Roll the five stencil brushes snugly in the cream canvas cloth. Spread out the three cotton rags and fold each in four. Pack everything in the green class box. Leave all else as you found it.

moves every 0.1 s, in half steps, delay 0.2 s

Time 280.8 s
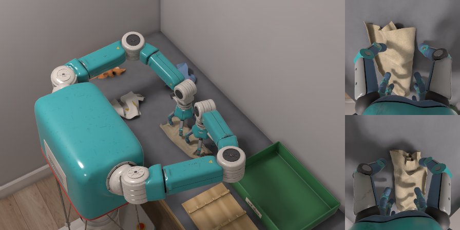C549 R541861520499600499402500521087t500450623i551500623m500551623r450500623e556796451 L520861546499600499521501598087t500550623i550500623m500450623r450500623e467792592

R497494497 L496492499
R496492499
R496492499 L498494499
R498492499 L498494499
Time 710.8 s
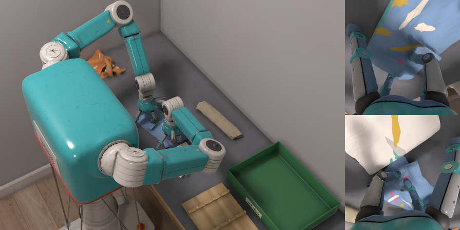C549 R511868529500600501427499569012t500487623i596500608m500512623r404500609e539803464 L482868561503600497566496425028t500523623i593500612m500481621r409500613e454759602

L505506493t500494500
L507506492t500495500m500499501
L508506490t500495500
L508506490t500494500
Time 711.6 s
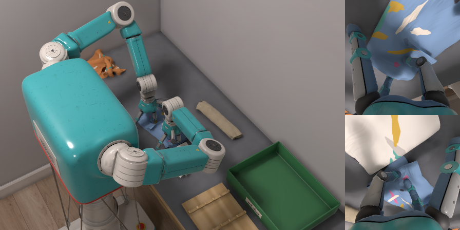C549 R511868529500600501427500569012t500487623i596500608m500512623r404500609e539803464 L483867560502600498566497425021t500511623i593500611m500476623r404500609e456759600

L508508488t500494500m500501500
L508508488t500494500m500502500
Rt500493503 L508508490t500494500m500501500
L508508490t500496497i503500497m500509498
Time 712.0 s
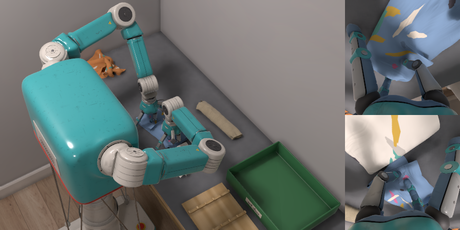C549 R511868529500600501427500569012t500487624i596500608m500513623r404500609e539802464 L484867558502600499566498425020t500504624i593500611m500470623r404500609e457759599

Rt500493502 Lt500492493i501500499m500520494r502500502
Lt500488489i498500502m500529489r505500504
Li496500503m500524490r507500506
Lt500492494i495500503
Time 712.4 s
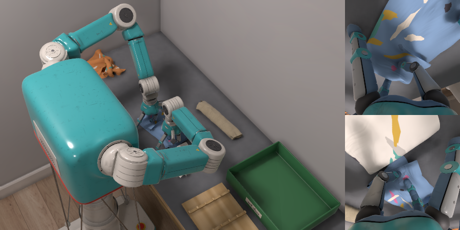C549 R511868529500600500427500569012t500487623i596500608m500513623r404500609e539802464 L485868557502600498566497425004t500496619i592500612m500478621r405500610e458760598

Lt500492495i496500503r505500504
Li494500504r505500504
Li494500504
Rt500494502 L501500498i496500502
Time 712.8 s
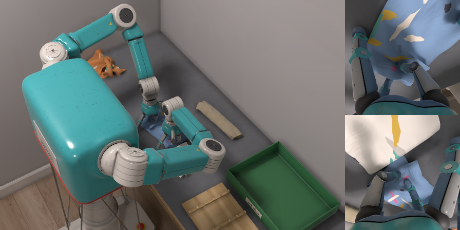C549 R511868529500600500427500569012t500487623i596500608m500513623r404500609e539803464 L485868557502600497566497425000t500494618i587500616m500481620r412500615e458761598

Lt500492494i498500501
Li498500501r501500501
Li496500502
hold
Rt500494503
Li498500501
Li498500501
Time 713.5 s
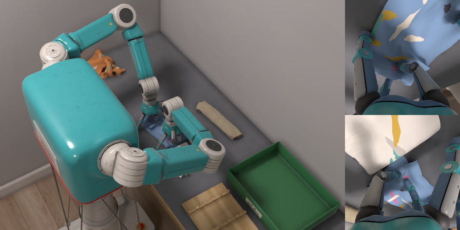C549 R511868529500600500427500569012t500487623i596500608m500513623r404500609e539803464 L485868557502600497566496425000t500494618i578500621m500480620r416500618e458760598

Li498500501
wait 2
Rt500495503 Li499500500
hold
R501496496 L501498498i499500500
R501486496t500494502 L501496498m500518492
R503470497 L501494498
R503456497t500500499 L499490497
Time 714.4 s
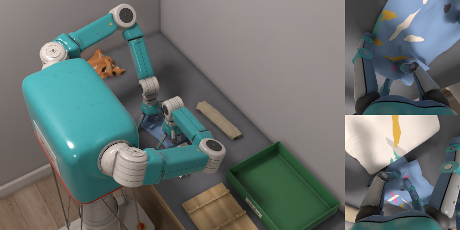C549 R511868528500600500427500569013t500486625i596500608m500513623r404500609e539802464 L485868557502600497566496425000t500494618i576500622m500481620r416500618e458760598

R510450491500498500500t500504498 L498486499t500491494m500518491
R516450484500494500500 L498484499
R527456478500490500500t500503499 L501484496502500501500t500490493
R535462472500488500500 L502482494503500503500m500519490
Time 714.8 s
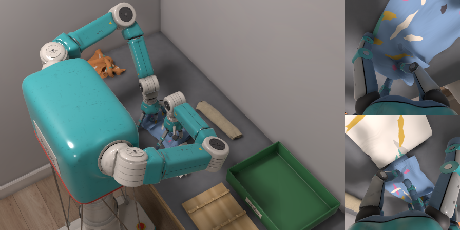C549 R513859527500600500427500568014t500485624i596500608m500513623r405500609e541799463 L486866557503600497566496425000t500494619i576500622m500481621r416500618e457759599

R538468469500488500500 L505482493503502503500
R538470469501488498500 L505480493505502504500
R538470469499488497500 L505480491505500504500
R538470469498488499500 L508480490507500505500
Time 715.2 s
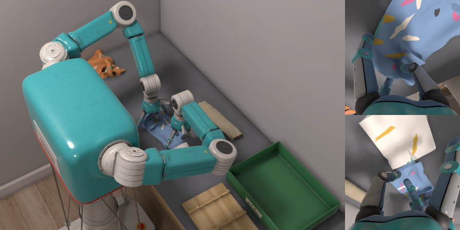C549 R520852521500600500421499561012t500487623i596500608m500513623r405500609e546793456 L486863556501600499565499424000t500494619i576500622m500481621r416500618e458757598

R538470469500486500500 L510480489507500505500
R541472468500486500500 L511482487506500506500e517488476
R539472467500486500500 L512486485504500506500e517490474
R540474469500486500500 L512486485505500504500e517494474
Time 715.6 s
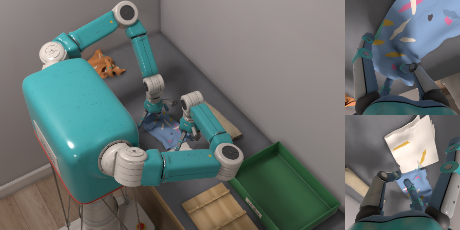C549 R529845515500600500415500553012t500487623i596500608m500513623r405500609e550788448 L488859554497600504565505424000t500494619i576500622m500481621r416500618e460754594

R542476470500484500500 L512488485505500504500e513496481
R544478471501484498500 L509488486505500504500e513500481
R545480469501484498500 L508490488505500504500
R544480471500484500500 L508490490505500504500
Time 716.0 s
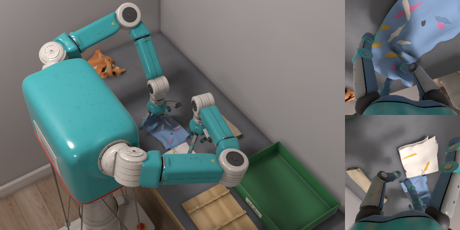C549 R538840508500600500410500544012t500487623i596500608m500513623r405500609e553784439 L491857551493600507565510425000t500494619i576500622m500481621r416500618e464753589

R541482472500484500500 L505492491
R536482476500486500500 L505494493502500501500
R527486482498490499500 L504494495502500501500
R520490486498492499500 L502494494
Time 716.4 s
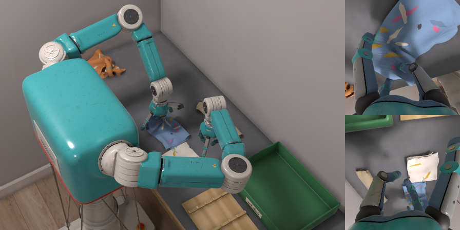C549 R547837502500600500405500533012t500487623i596500608m500513623r405500609e554780431 L493855549491599510565513425000t500494619i576500622m500481621r416500618e466752586

R509494493 L501496496502500501500
hold
hold
hold
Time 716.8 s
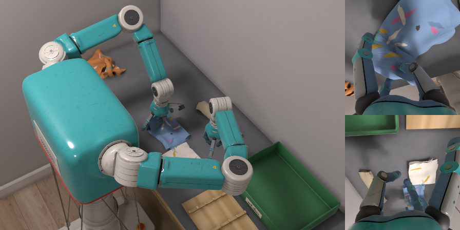C549 R551835499500600500404500528012t500487623i596500608m500513623r405500609e554778428 L493855548490599511565515425000t500494619i576500622m500481621r416500618e467752585

Le496514511
Le488532530
Le486552535
R498496499e500498500 Le483556536
